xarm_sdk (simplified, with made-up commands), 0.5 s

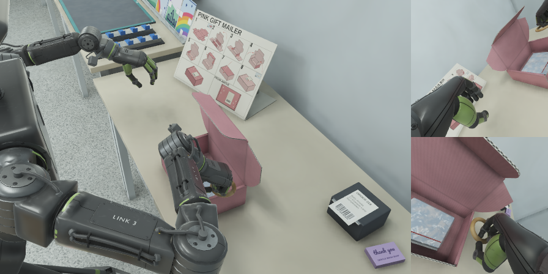R 457 -135 930, -5 0 -100, 99 -16 -4, 1, tips 17 35 106, 19 57 108, 6 45 63, -10 43 56, -22 42 51. L 433 344 1002, 28 -12 -95, -86 41 -31, 30, tips 15 -24 125, 21 -69 125, 4 -70 126, -12 -70 122, -28 -72 109. Base. Camera 149 -746 1733, 32 68 -66, 90 -43 -1
right.set_servo_cartesian([456.6, -134.5, 929.7, -177.4, 0.5, 81.1])
right.set_gripper_position(13)
right.move_thumb(16.9, 34.5, 106.2)
right.move_index(18.8, 56.9, 107.6)
right.move_middle(6.3, 45.2, 62.7)
right.move_ring(-10.0, 42.7, 55.7)
right.move_little(-22.0, 42.2, 50.7)
left.set_servo_cartesian([433.3, 344.0, 1002.3, -162.1, 0.6, -115.1])
left.set_gripper_position(269)
left.move_thumb(15.1, -24.1, 124.6)
left.move_index(20.6, -69.2, 125.0)
left.move_middle(4.0, -69.7, 125.6)
left.move_ring(-12.1, -69.9, 121.5)
left.move_little(-27.6, -72.0, 109.2)
base.move(0.0, 0.0, 0.0)

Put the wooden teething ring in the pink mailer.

right.set_servo_cartesian([463.2, 9.5, 906.1, -179.7, 0.2, 94.6])
right.set_gripper_position(0)
right.move_thumb(17.6, 39.3, 104.2)
right.move_index(19.5, 53.6, 106.1)
right.move_middle(6.3, 45.2, 62.6)
right.move_ring(-10.1, 42.9, 55.7)
right.move_little(-21.6, 42.2, 50.6)
left.set_servo_cartesian([432.4, 344.3, 1002.4, -162.0, 0.6, -115.2])
left.set_gripper_position(268)
left.move_thumb(15.4, -24.2, 123.9)
left.move_index(20.5, -69.4, 125.1)
left.move_middle(4.0, -69.6, 125.4)
left.move_ring(-12.1, -69.8, 121.6)
left.move_little(-27.6, -71.8, 109.2)
base.move(0.0, 0.1, 0.0)
